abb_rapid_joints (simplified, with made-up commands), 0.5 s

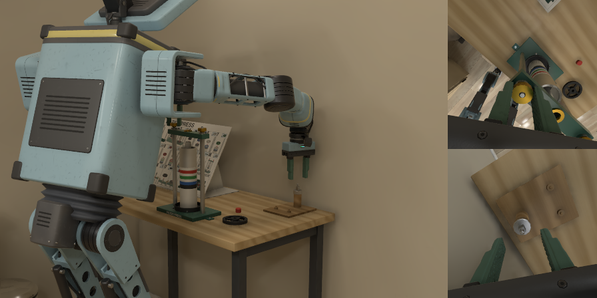R joints 103 32 -110 51 101 -70 -42, 619 -339 123, 0 0 -100, -87 49 0, 51. L joints 120 20 -94 111 -80 86 107, 385 30 312, 0 0 -100, 29 -96 0, 27. Torso joints 470. Base. Camera -1302 -1255 570, 83 53 -16, 54 -84 0
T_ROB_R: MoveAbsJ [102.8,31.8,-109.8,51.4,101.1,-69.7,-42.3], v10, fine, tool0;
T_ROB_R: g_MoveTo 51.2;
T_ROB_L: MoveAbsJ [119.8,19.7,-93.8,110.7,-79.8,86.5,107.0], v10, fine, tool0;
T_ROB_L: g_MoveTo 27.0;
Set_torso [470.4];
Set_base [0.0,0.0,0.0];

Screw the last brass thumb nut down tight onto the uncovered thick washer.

T_ROB_R: MoveAbsJ [102.3,31.5,-109.8,50.8,101.2,-69.6,-42.6], v10, fine, tool0;
T_ROB_L: MoveAbsJ [116.0,20.0,-90.5,110.8,-82.0,89.3,43.9], v40, fine, tool0;
T_ROB_L: g_MoveTo 17.0;
Set_torso [472.0];
